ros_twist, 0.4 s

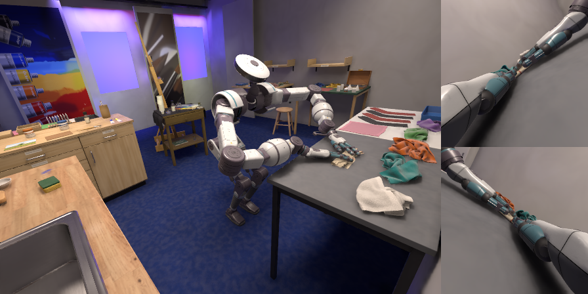R 689 61 744, 36 23 -90, 78 46 43, 35, tips 72 128 92, 38 178 119, 6 190 126. L 695 239 744, 38 -23 -90, -78 44 -44, 35, tips 73 -128 91, 38 -178 118, 6 -189 126. Base. Camera 1107 -1068 1407, -72 57 -41, 65 76 -8

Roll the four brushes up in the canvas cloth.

right_twist: {linear: {x: 0.017, y: 0.001, z: 0.000}, angular: {x: 0.00, y: 0.00, z: 0.00}}
right_gripper: {position: 0.036}
right_thumb: {thumb_x: 0.000, thumb_y: 0.000, thumb_z: 0.000}
right_index: {index_x: 0.000, index_y: 0.000, index_z: 0.000}
right_middle: {middle_x: 0.000, middle_y: 0.000, middle_z: 0.000}
left_twist: {linear: {x: 0.017, y: 0.000, z: -0.001}, angular: {x: 0.00, y: 0.00, z: 0.00}}
left_gripper: {position: 0.034}
left_thumb: {thumb_x: 0.000, thumb_y: 0.000, thumb_z: 0.000}
left_index: {index_x: 0.000, index_y: 0.000, index_z: 0.000}
left_middle: {middle_x: 0.000, middle_y: 0.000, middle_z: 0.000}
cmd_vel: {linear: {x: 0.000, y: 0.000}, angular: {z: 0.000}}
